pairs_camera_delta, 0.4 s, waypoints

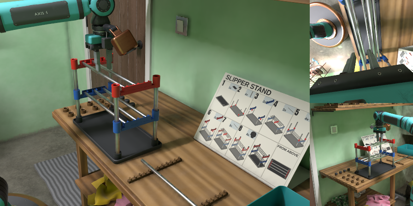R -187 -133 1143, -2 91 40, 81 -23 54, 34. Base. Camera 671, 2 -91 -41

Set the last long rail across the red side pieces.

position x=+100 y=+35 z=-106 rotation rx=-5.9 ry=+1.3 rz=-4.1
